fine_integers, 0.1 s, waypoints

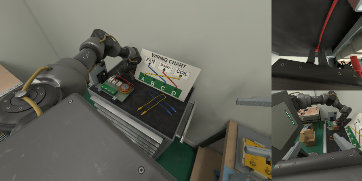R 348 -85 408, -26 87 -42, 95 30 3, 110. L 547 582 16, -1 61 -79, -99 11 9, 12. Base. Head 39 51. Camera 109 48 650, 49 40 -78, 63 -78 0
34797,-8502,40803,-12302,-17132,-8212,11000,54683,58210,1641,-17324,19851,6807,1166,0,0,0,6810,8884

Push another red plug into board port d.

34816,-8455,40810,-12303,-17134,-8210,11000,54627,58236,1577,-17256,19856,6642,0,0,0,-1,6707,8741
